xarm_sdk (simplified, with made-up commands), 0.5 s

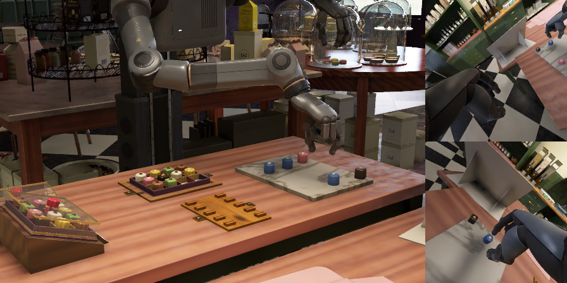R 701 -159 93, 1 0 -100, 100 7 1, 19, tips 17 22 124, 26 71 125, 6 44 75, -13 40 67. L 451 244 291, 0 0 -100, -100 0 0, 32, tips 17 -23 124, 26 -71 125, 6 -71 124, -15 -72 121. Camera 1509 -1359 506, -67 69 -27, 72 70 -1
right.set_servo_cartesian([700.9, -158.5, 93.2, 179.5, -0.1, 94.2])
right.set_gripper_position(169)
right.move_thumb(16.5, 21.7, 123.8)
right.move_index(25.7, 70.7, 125.1)
right.move_middle(5.6, 43.7, 74.7)
right.move_ring(-13.1, 40.5, 66.6)
left.set_servo_cartesian([450.7, 243.9, 291.0, -180.0, 0.1, -90.0])
left.set_gripper_position(280)
left.move_thumb(16.6, -23.0, 123.6)
left.move_index(25.7, -71.2, 124.6)
left.move_middle(5.6, -70.9, 124.4)
left.move_ring(-14.8, -71.7, 121.1)

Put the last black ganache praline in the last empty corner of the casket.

right.set_servo_cartesian([760.4, -82.2, 83.8, 179.0, 0.1, 91.4])
right.move_thumb(16.4, 21.7, 123.9)
right.move_index(26.1, 71.4, 125.1)
right.move_middle(5.6, 43.7, 74.8)
right.move_ring(-13.2, 40.5, 66.7)
left.set_servo_cartesian([450.7, 244.1, 290.9, -180.0, 0.0, -90.0])
left.move_thumb(16.7, -22.7, 123.6)
left.move_index(25.7, -71.4, 124.6)
left.move_middle(5.6, -70.8, 124.4)
left.move_ring(-15.1, -71.2, 121.1)
